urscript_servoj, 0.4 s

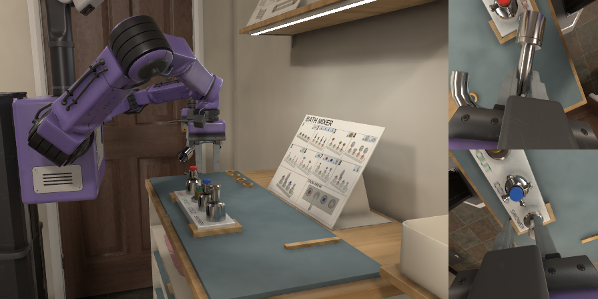R joints 139 37 56 118 -31 -88 11, 411 -117 165, 1 1 -100, 98 -19 1, 34. L joints 107 65 87 112 -24 -116 -34, 424 222 171, -16 -23 -96, -84 54 1, 21. Torso joints 720. Base. Camera 226 -1140 395, 22 96 -17, 98 -22 -1
servoj([2.4203, 0.6516, 0.9774, 2.0549, -0.5403, -1.5290, 0.1869]) # right
rq_move(163) # right
servoj([1.8660, 1.1285, 1.5147, 1.9586, -0.4257, -2.0197, -0.5989]) # left
rq_move(197) # left
set_torso([0.720])
set_base([0.000, 0.000, 0.0000])

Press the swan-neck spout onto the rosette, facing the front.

servoj([2.5857, 1.0795, 0.8072, 2.1756, -0.5632, -1.7939, 0.0820]) # right
servoj([2.1006, 1.0007, 1.4043, 2.0293, -0.4894, -2.0114, 0.1826]) # left
rq_move(254) # left
set_base([0.000, 0.000, -0.0001])
